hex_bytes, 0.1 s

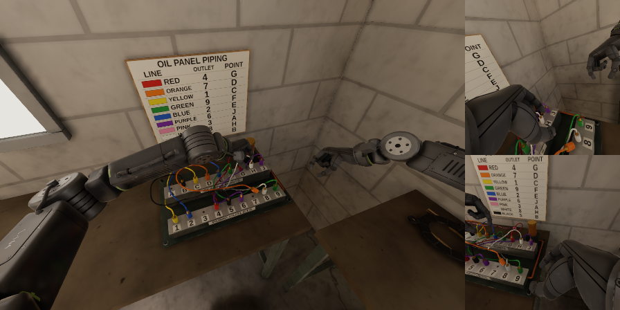R 258 392 360, -58 79 -20, -21 9 97, 16, tips 13 19 104, 13 59 105, 5 36 63, -8 33 56, -18 33 50. L 49 368 374, 44 90 1, -36 18 -91, 17, tips 13 -19 104, 13 -60 105, 5 -37 63, -9 -33 56, -18 -33 50. Base. Head 0 42. Camera 569, -1 67 74, 100 1 0

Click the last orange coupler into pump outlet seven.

812805807800800800CBB8008008008008008008008008008008008008008008007EF8067F7800800800C99800800800800800800800800800800800800800800800803806803800800
